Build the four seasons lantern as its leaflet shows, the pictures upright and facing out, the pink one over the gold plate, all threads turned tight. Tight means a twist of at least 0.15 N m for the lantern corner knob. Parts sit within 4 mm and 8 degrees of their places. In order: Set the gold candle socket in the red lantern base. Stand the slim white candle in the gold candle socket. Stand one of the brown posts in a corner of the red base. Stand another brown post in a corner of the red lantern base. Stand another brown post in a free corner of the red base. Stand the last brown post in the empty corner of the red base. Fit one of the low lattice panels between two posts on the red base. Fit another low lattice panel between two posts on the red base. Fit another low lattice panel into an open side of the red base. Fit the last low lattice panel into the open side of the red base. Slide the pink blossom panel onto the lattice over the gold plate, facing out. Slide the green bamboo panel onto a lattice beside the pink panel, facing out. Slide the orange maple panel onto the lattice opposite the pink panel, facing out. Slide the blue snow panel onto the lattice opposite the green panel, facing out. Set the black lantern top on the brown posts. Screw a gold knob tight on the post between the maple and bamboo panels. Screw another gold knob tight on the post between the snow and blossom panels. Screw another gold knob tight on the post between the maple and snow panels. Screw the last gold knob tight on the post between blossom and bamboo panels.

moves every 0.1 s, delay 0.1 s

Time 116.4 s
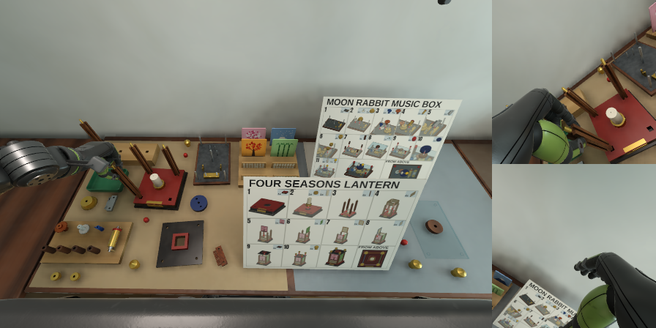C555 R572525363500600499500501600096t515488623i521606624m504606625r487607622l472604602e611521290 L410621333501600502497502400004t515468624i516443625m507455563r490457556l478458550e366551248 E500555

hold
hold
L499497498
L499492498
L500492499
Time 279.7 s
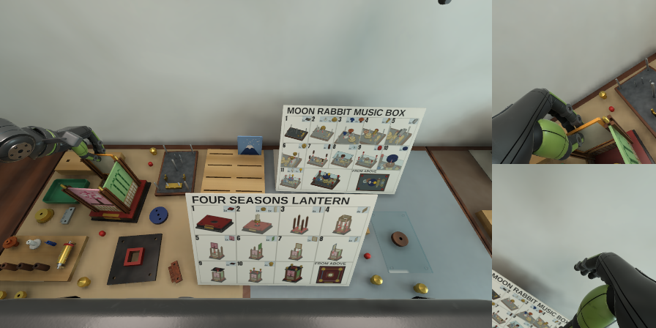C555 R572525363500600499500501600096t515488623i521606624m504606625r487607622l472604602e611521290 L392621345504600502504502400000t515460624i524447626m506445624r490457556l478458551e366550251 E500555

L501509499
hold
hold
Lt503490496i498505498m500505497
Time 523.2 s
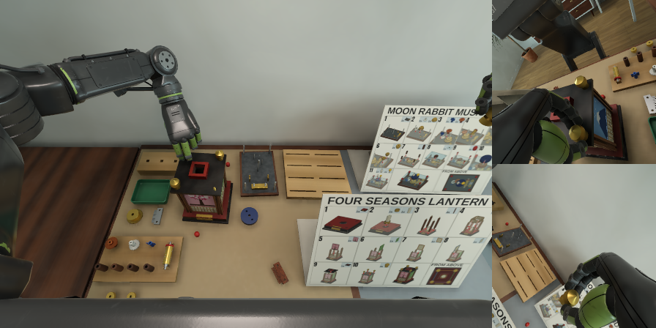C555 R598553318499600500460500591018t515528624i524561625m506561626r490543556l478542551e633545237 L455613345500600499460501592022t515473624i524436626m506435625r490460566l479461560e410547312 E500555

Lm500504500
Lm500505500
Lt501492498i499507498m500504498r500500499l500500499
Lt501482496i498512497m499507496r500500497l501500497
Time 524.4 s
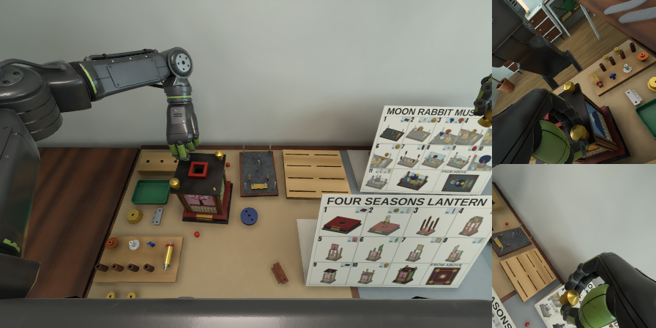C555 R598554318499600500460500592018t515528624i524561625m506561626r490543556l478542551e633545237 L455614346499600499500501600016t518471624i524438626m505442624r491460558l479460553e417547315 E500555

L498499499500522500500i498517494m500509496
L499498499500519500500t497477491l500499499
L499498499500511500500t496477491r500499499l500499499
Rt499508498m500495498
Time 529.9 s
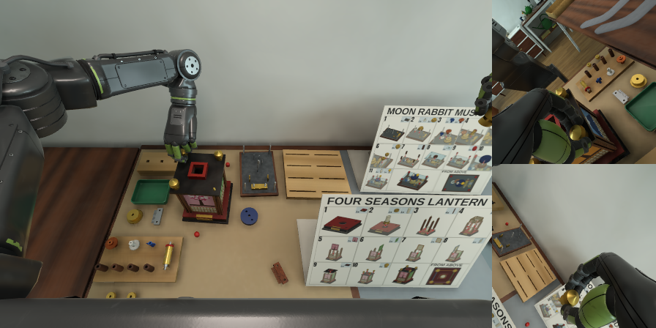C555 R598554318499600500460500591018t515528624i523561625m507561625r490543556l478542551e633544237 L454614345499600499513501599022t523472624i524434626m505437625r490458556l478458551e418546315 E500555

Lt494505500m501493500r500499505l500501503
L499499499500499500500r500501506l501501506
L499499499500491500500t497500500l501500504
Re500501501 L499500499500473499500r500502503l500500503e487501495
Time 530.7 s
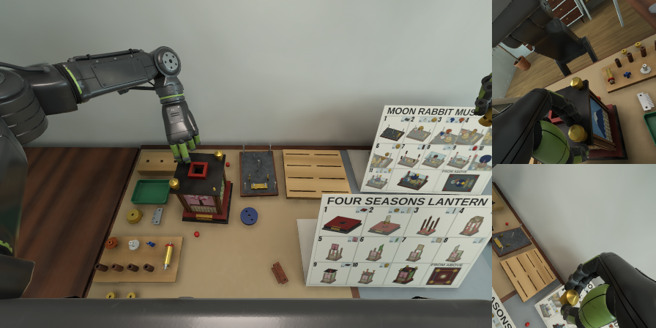C555 R598553318499600500460500591018t515528624i524561626m507561625r490543556l478542551e633544237 L454614345500600499453501588035t516478625i524429626m506428625r490460565l478460559e406547310 E500555

L500498499l500501501
hold
hold
Ll501500500
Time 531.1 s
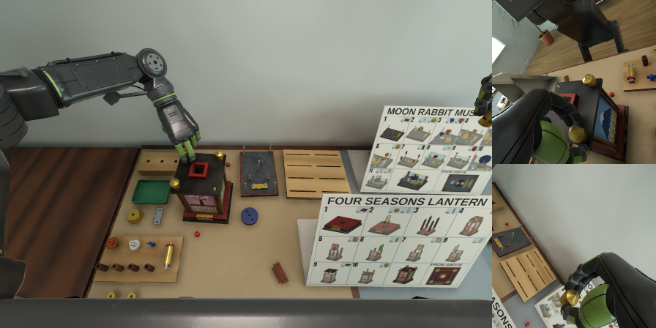C555 R598554318499600500460500592018t515528624i524561626m507561625r490543556l478542551e633545237 L455614345500600499442501582035t516478625i524429626m506428625r490460566l478461560e405547309 E500555

Lt499496500i500504500m500503501
Lt500494499i499504499m500502500
L499499498t500497500i500504500m500502500
L500499498500500501500t500496500i500506500m500505500
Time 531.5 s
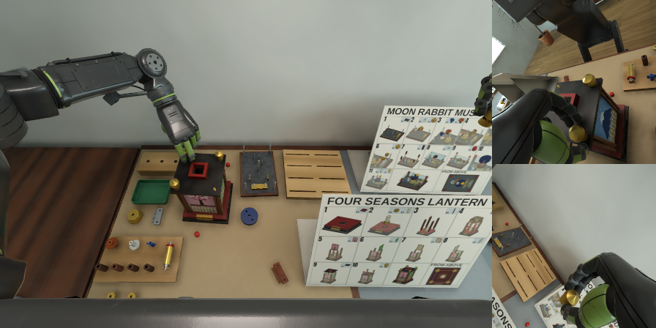C555 R598554318499600500460500591018t515528624i524561626m507561625r490543556l478542551e633545237 L455614345501600499442501582028t515474624i524432625m506430625r490460566l479461559e405547309 E500555

hold
Lt500496500i500506500m500505500
Lt500501500i500506500m500505500
Li500504500m500505500
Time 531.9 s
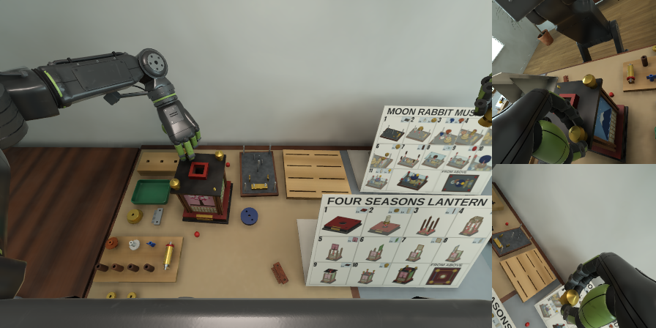C555 R598554318499600500460500591018t515528624i524561626m507561625r490543556l478542551e633545237 L455614345499600499442501582021t515473625i524438626m506436625r490460566l479461559e405547309 E500555

Lt500498499m500501499
Lt501487497i499506498m500503498r500499499l500500499
Lt502476493i498511496m500508496r500500497l500500497
Lt503470489i497515494m500513494
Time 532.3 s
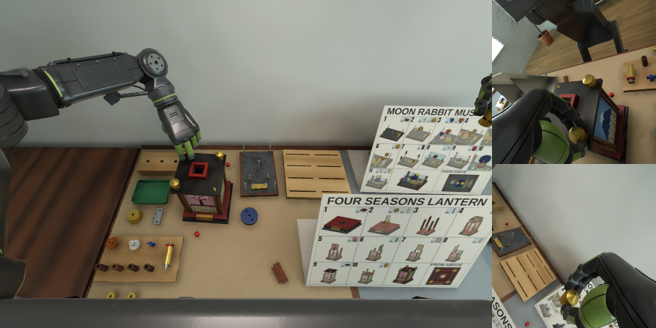C555 R598554318499600500460500591018t515528624i524561626m507561625r490543556l478542551e633545237 L455614345500600499442501582017t515471624i525440626m506437625r490460565l479461558e405547309 E500555

Lr500500497l501500497
L500499498500507500500i496516494m499514494r500500497
L500499498500517500500r500500497l501499498
L499499499500522500500r500500497l500500498
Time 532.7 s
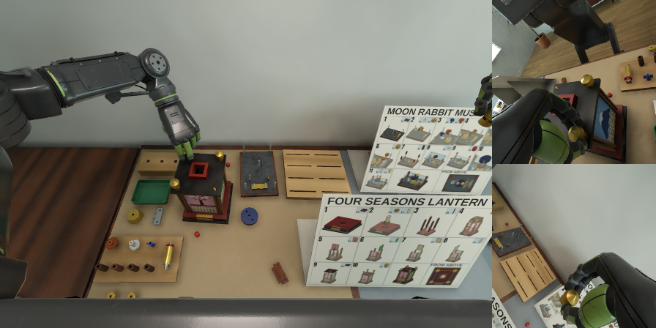C555 R598554318499600500460500591018t515528624i524561626m507561625r490543556l478542551e634545237 L455614345499600499452501588016t517471624i523440626m506439625r490460561l479461555e407547311 E500555

L499499499500522500500e516498508
Rt502512497i499494498m499495499 L499499498500522500500t499472489i498517493m500511495r500499497l500500498
L499499498500523500500
L498499499501523500500t495472489l500499498
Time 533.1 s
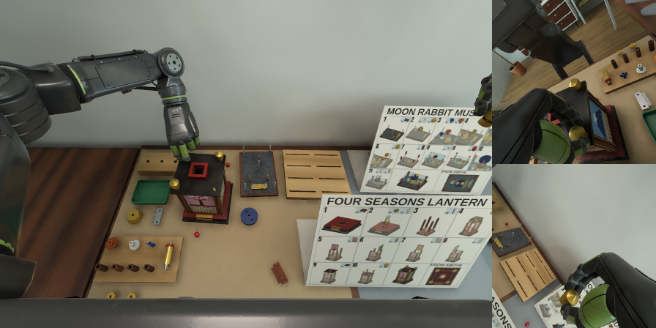C555 R598554318499600500460500591018t516528624i524561626m506561626r490543556l478542551e633544237 L455614345500600499483501599014t522470624i525440626m505441624r490459558l479460553e413547313 E500555

Rt501510497i499495498 L498498499501522500500t492473489m500508496r499499499
Rt501509497i499496498m500496498 L498498498500515501500
Rt501508498 Lt490473489r500499499l500499499
L499498499500502500500
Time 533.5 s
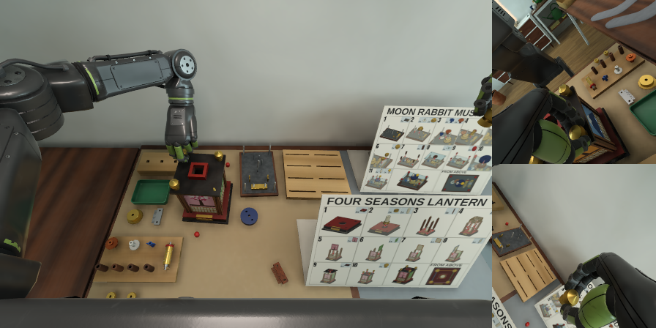C555 R598554318499600500460500591018t516528624i524561625m506561626r490543556l478542551e633545237 L454614345499600499504501600013t523469624i525440626m505441624r490459557l478459551e416547315 E500555

Lt488474490r500498499e504497501
hold
hold
Lt489475490i496515494m501512495
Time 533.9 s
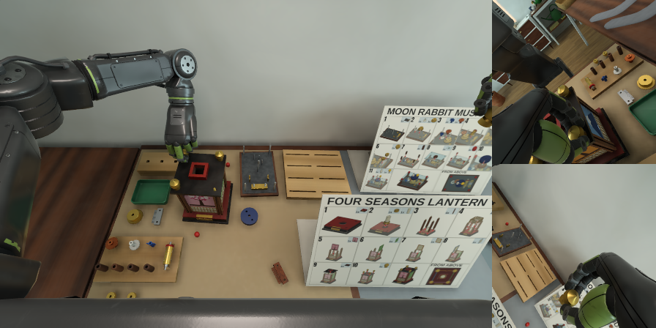C555 R598554318499600500460500591018t516528624i524561625m506561626r490543556l478542551e633545237 L455614345499600499504501600013t521468624i525441625m505439625r490457556l478459551e417546315 E500555

Lt491478492i497512496m501511496
Lt495491497i499505498m501505498
Lt500501500i500499500m499500500
Rt499509498i499496499m500497499 Lt500503500i500497500m499497500
Lt499504500i500495500m499495500
Lt496510500i500486500m501489500r500502504l500500502
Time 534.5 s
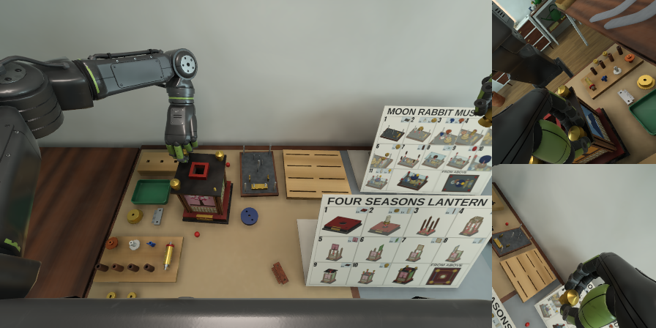C555 R598554318499600500460500591018t515528624i524561625m506561626r490543556l478542551e633545237 L455614345499600499505501600019t522471624i525439626m504436625r490457556l478459551e417546315 E500555

Lt494510500i499488500m501492500l500501503
Lt495505500i499493500m502495500r500502507l501502506
Lt497500500i499499500m501499500l500501504
Lm501500500r500500504l500500503
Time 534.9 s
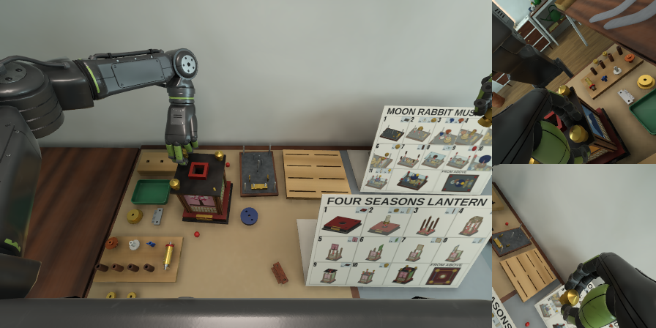C555 R598554318499600500460500591018t515528624i524561625m506561626r490543556l478542551e633545237 L455614345499600499505501600038t516480624i524427626m506427625r490459562l479460555e417546315 E500555

Lr500500502l500500502
Lr500500502
Ll501500502
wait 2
R486493499500501500500 L499484499l500501501
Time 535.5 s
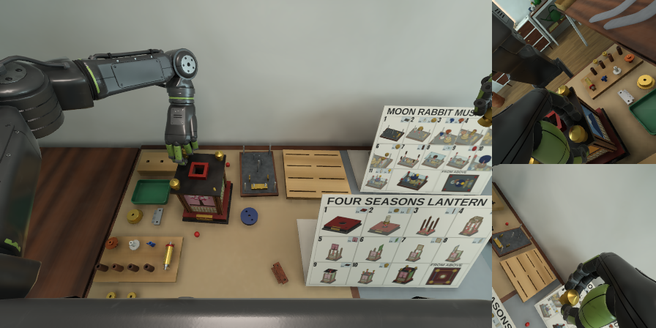C555 R598554318499600500460500591018t515528624i524561625m506561626r490543556l478542551e633545237 L455614345499600499505501600037t515479624i524427626m506427625r490459566l479460559e417546315 E500555

R471490499 L499472499500496500500
R458495499500502500500t501508498m500495498 L498478499500479500500e489489495
R450505499500503500500 L498491498500460499500e477496490
R447511499500503500500 L498497499500451499500e468502485
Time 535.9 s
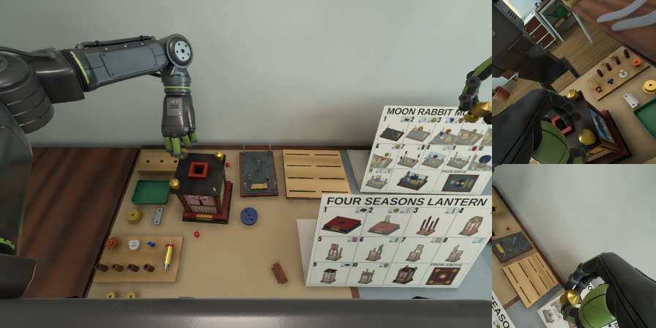C555 R585552318499600500462500592018t515528624i524561625m506561626r490543556l478542551e633544247 L454606345499600499484501599037t515479624i524427626m506428625r490459566l479461560e411542312 E500555

R447513499500503500500t501510498i499495499 L498497499500449499500
R448516499500503500500t501511497i499494498m500494497 L499498499500449499500e462498476
R448519499500503500500t501512497 L499499499500449499500
R449519499500503501500t500512497e484496547 L499498499500448499500
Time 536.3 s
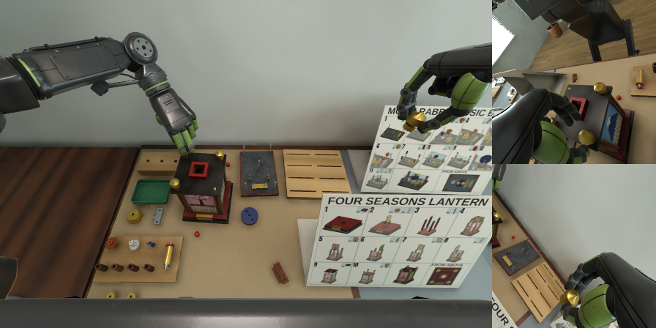C555 R563558318500600500466500594018t516528624i524561625m506561625r490543556l478542551e630543263 L455605345500600499421500562037t515479624i524427626m506428625r490459566l479461560e396541303 E500555

R449518499501503501500 L499496499500451499500
R449518499501503500500 L498491501500462499500e477490476
R449519500500503500500 L497486503501475499500e487488484
R449519500500503501500 L497485506501481499500
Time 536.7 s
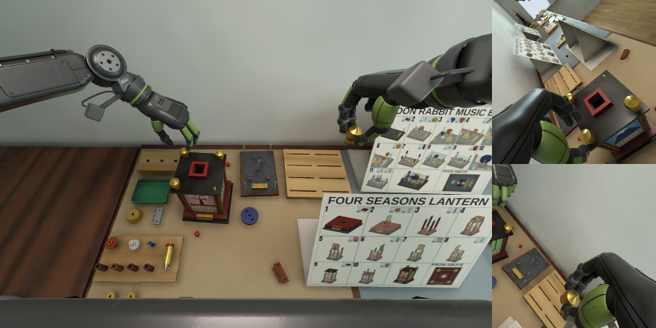C555 R544566318500600500470500595018t515528624i524561625m506561625r490543556l478542551e623542279 L455604345501600499400501508037t515479624i524427626m506428625r490459566l479461560e387539294 E500555

R450520499500503501500 L496486506500482500500
R450519499500503500500 L496484506500482500500
R450520499500503500500 L496484506500482500500
R451521499 L496484506500482500500
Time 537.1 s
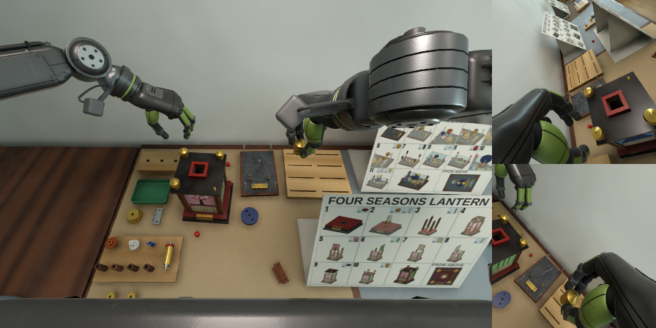C555 R519576319500600500474500597018t515528624i524561625m506561625r490543556l478542551e598542306 L453597349501600499403501476037t515479624i524427626m506428625r490459566l479461560e383533288 E500555

R451522499501502501500e447508529 L496484506501482500500
R453524499501503501500e446508523 L496485506501483500500
R455526499500503501500 L497484507500483500500
R458529499500503500500 L497486506500482500500e502486496
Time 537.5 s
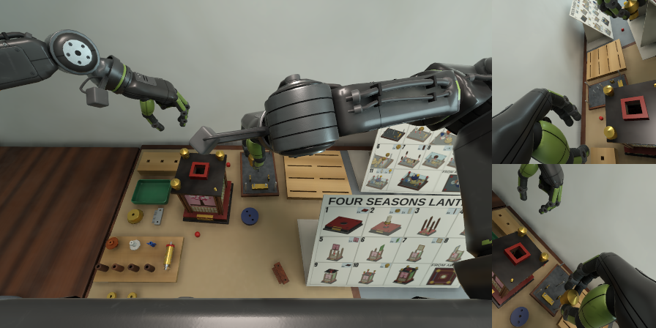C555 R499587319500600500478500598018t515528624i524561625m506561625r490543556l478542551e576547317 L451591352502600500412501452037t515479624i524427626m506428625r490459566l479461560e382529285 E500555

R460530499500503500500 L497486506500483500500e502485496
R468530499501502501500 L499491503500490500500e502490498
R477530499501502501500 L501496501500496500500e502496501
R487527499
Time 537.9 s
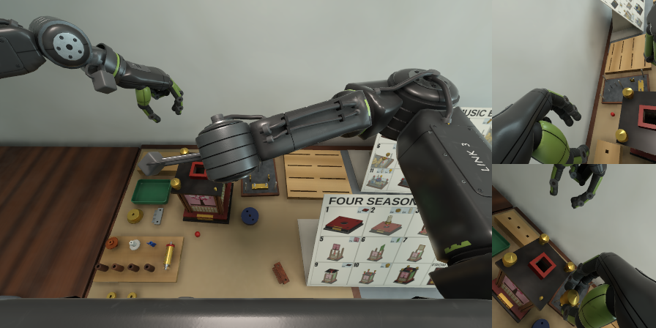C555 R483600319500600500482500598018t515528624i524561625m506561625r490543556l478542551e560554319 L450587354502600500423502436037t515479624i524427626m506428625r490459566l479461560e383524284 E500555

R493523499500501500500
R498513499
R500504499500501501500
R501499499
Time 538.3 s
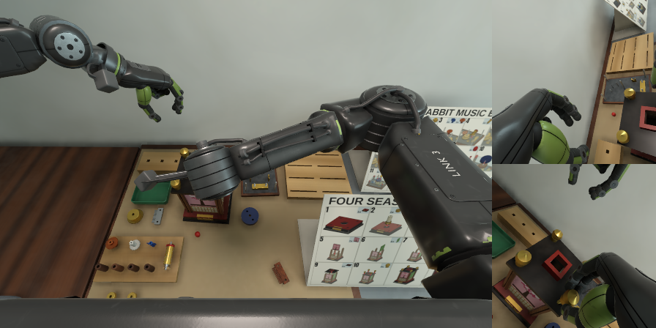C555 R480608319500600500483500599018t515528624i524561625m506561625r490543556l478542551e557558318 L450587355502600500424501435037t515479624i524427626m506428625r490459566l479461560e383524284 E500555

hold
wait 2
R502499499
R503499500 L503499499
hold
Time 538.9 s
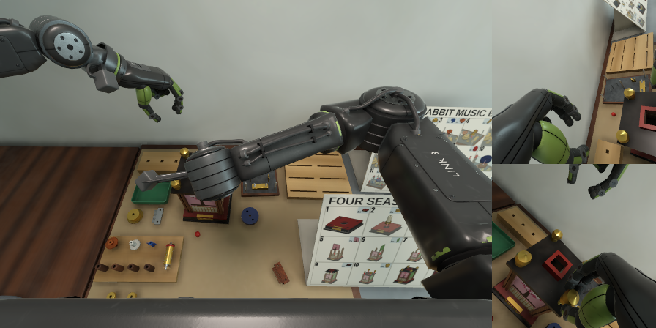C555 R480609319499600500484500599018t515528624i524561625m506561625r490543556l478542551e558559318 L450587355502600500424501436037t515479624i524427626m506428625r490459566l479461560e383524284 E500555

hold
hold
R501501499
R501503499
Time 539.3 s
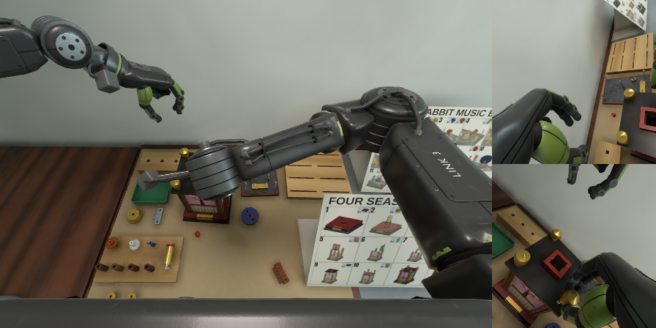C555 R480609319499600500484500599018t515528624i524561625m506561625r490543556l478542551e558559318 L451587355502600500424501436037t515479624i524427626m506428625r490459566l479461560e383524284 E500555

R501504498
R501504498
hold
R501500499
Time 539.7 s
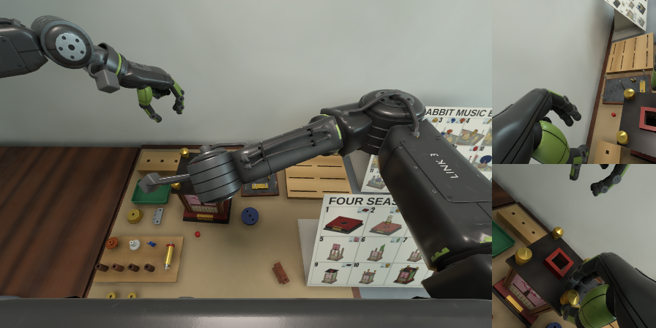C555 R480611319499600500484500599018t515528624i524561625m506561625r490543556l478542551e558560318 L451587355502600500424501436037t515479624i524427626m506428625r490459566l479461560e383524284 E500555

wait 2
R501500499
R501501499
R500504499
R500505499
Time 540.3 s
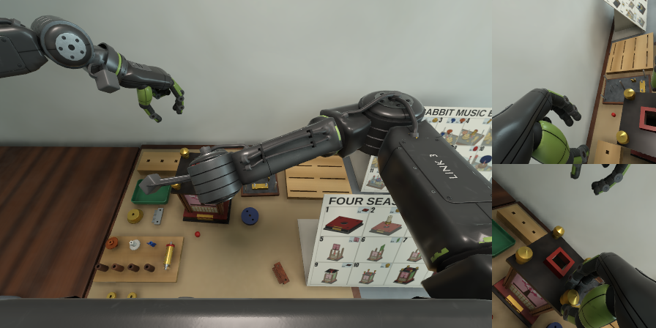C555 R480612319499600500484500599018t515528624i524561625m506561625r490543556l478542551e558561318 L451587355502600500424501436037t515479624i524427626m506428625r490459566l479461560e383524284 E500555

R501503499
hold
hold
hold
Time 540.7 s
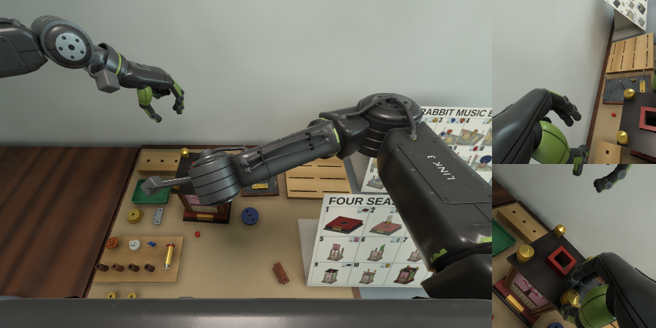C555 R480613319499600500484500599018t515528624i524561625m506561625r490543556l478542551e558561318 L451587355502600500424501436037t515479624i524427626m506428625r490459566l479461560e383524284 E500555

R501499499500514500500e486502500
R501500499500529500500e472500500
R500500499500535500500e467498499
R501500499500533499500t502509498i499496499m500496499
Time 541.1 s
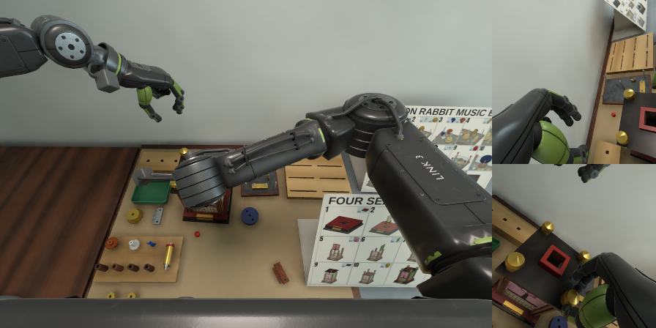C555 R480613319499600500518500598018t514528624i524561625m506561625r490543556l478542551e549561318 L451587355502600500424501436037t515479624i524427626m506428625r490459566l479461560e383524284 E500555

R501500499500520500500t501503500i500499500m500498500
R502500499500507500500t500499500i500501500m500501500
Rt500497500i500503500m500503500
R501500499500499500500t500495500i500505500m500505500
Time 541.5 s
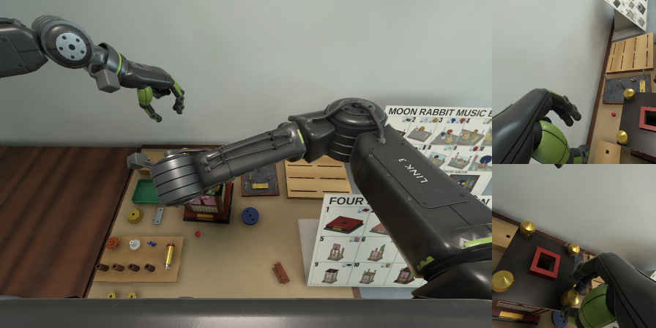C555 R480613319500600500535500594021t514526624i524562625m506563626r490543556l478542551e545563317 L451587355502600500424501436037t515479624i524427626m506428625r490459566l479461560e383524284 E500555

Rt501492500i500510500m500510500r500498504l500499501
R500499499500495500500t501496500r500499503l501498505
R501498499500478500500i499505500r500498507l500499504e517483505
R501498499500459500500r500500504l500499503e534474507
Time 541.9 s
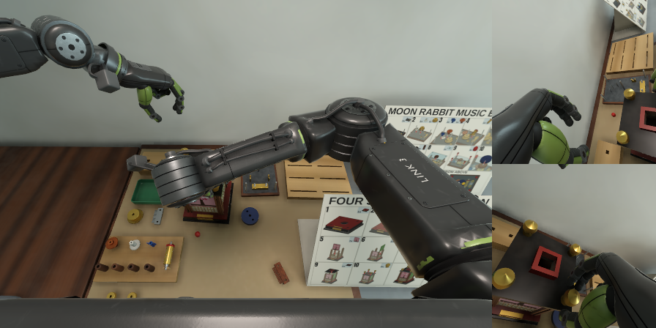C555 R480613319500600500522500598037t515521624i524572625m506572626r490541560l479540555e548560318 L451587355502600500424501436037t515479624i524427626m506428625r490459566l479461560e384524284 E500555

R502498499500450500500r500500504l500500502
R502498499500448500500r500500502e549481501
R502499499500448500500r500500502l500500502
R500498499500448501500r500500502e542485494
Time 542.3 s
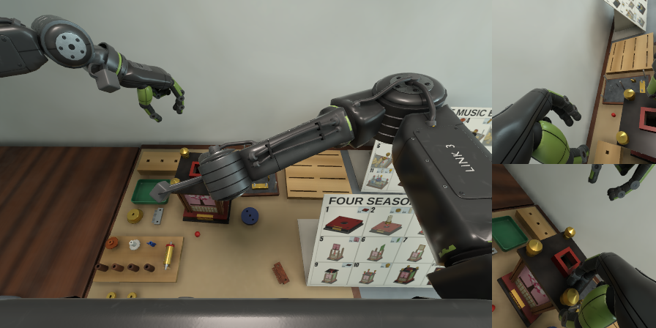C555 R480613319501600500450501586037t515521624i523572625m506573626r490541564l478540557e566551318 L451587355502600500424501436037t515479624i524427626m506428625r490459566l479461560e383524284 E500555

R500498498500450501500l500500502
R501499499500453501500r500499501
R501500499499459501500l501500501
R500498500499465501500
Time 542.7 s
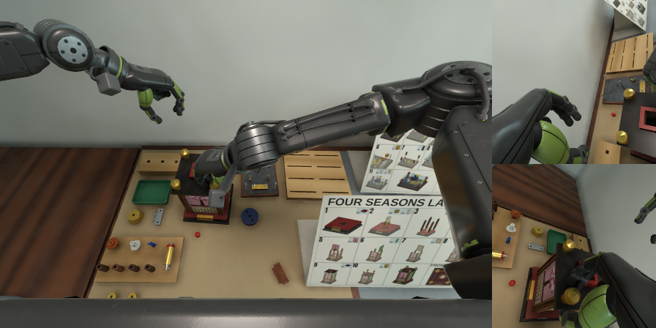C555 R480614319501600499406501535037t515521624i523572625m506573626r490540566l478540559e576545316 L450588355502600500424501436037t515479624i524427626m506428625r490459566l479461560e383524284 E500555

R501498500500469501500l501499501
R501499500501470501500
R500499500501469500500e500522500
R500499499500469500500e497541501
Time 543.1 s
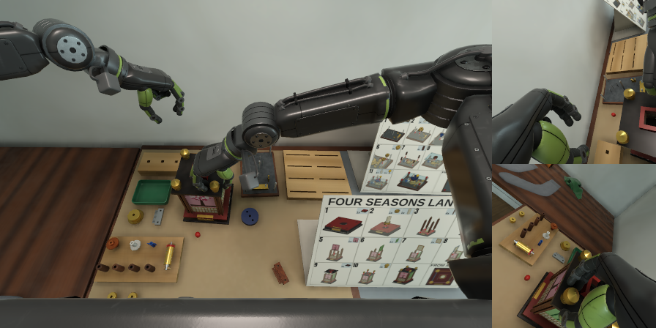C555 R480614319500600500400500497037t515521624i523572625m506573626r490540566l479539560e576542316 L450588355502600500424501436037t515479624i524427626m506428625r490459566l479461560e383524284 E500555

R502499498499467500500e493546500
R502498499500460500500
R501500499500452500500
R500500499500449500500
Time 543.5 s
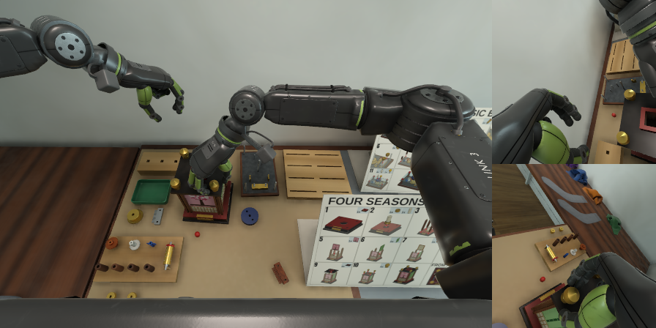C555 R480613319501600500422500437037t515521624i523572625m506573626r490540566l479539560e568559317 L450587355502600500424501436037t515479624i524427626m506428625r490459566l479461560e383524284 E500555

R500499499500448500500t500501500m500499500
R501499498501448500500t500505499i500498500m500497499r500500499l500500499e450499502
R502499498501451500500t500501500i500501500m500499500r499500500
R502499499501469500500t500504500i500498500m500498500r500500499
